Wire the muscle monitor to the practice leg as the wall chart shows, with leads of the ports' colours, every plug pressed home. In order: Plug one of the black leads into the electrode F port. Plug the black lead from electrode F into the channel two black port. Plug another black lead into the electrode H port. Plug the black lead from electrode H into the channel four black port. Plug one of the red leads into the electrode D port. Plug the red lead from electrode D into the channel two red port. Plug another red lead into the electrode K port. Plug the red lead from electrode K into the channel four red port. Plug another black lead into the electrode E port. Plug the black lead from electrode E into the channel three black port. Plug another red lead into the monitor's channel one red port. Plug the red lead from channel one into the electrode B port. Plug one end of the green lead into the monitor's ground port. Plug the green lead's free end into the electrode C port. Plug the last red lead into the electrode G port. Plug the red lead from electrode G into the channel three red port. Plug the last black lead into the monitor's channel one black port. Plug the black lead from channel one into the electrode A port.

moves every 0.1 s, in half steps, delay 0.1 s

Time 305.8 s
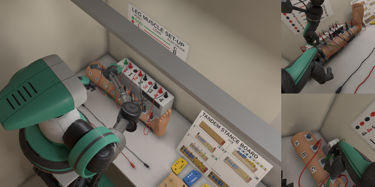C554 R476861540491599509526494596001t517534607i518555610m506545563r490543556l478542551e503796434 L446870513532594486412524459012t518472607i518434608m506456574r490460566l479461560e349823455

R500536500
hold
hold
R500518500
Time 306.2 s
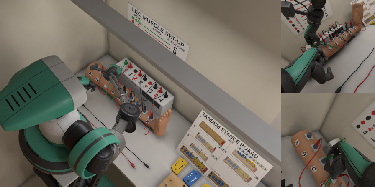C554 R476863540491599509526493596001t517534606i518556609m506545563r490543556l478542551e502797434 L446869513532594486412524459012t518472607i518434608m506456574r490460566l479461560e349823455

R500510500
hold
R500510500
hold
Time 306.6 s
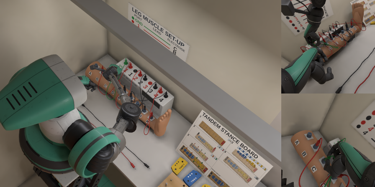C554 R476863540491599509526494596001t517534607i518556609m506545563r490543556l478542551e503797434 L446870513532594486412524459012t518472607i518434608m506456574r490460566l479461560e349823455

hold
L490498503500498504500
L474496503501494506500
L447498503503488512500
